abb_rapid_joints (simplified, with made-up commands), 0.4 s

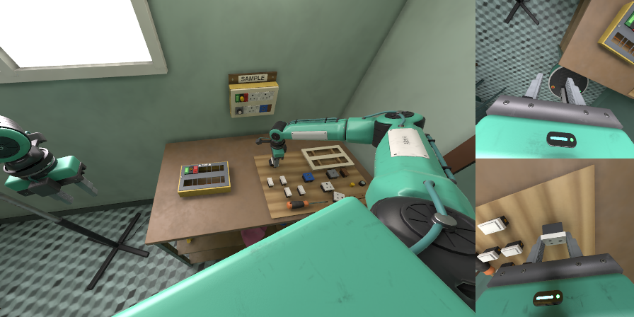R joints 73 62 -100 92 77 -69 -34, 552 -446 55, -3 -8 -100, 93 -37 0, 43. L joints 88 59 -81 119 93 -97 59, 497 277 317, 0 1 -100, -1 -100 -1, 48. Torso joints 706. Base. Head -24 49. Camera 126 -33 714, 60 -27 -75, -41 -91 0
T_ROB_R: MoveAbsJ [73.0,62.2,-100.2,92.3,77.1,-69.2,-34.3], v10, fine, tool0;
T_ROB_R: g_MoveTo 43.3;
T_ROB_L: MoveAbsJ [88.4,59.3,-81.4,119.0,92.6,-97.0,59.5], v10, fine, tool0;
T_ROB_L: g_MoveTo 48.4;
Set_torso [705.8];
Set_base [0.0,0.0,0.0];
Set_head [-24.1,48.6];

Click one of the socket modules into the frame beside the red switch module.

T_ROB_R: MoveAbsJ [74.8,54.1,-104.2,90.0,69.2,-83.3,-26.0], v100, fine, tool0;
T_ROB_R: g_MoveTo 33.4;
Set_head [-24.0,48.7];
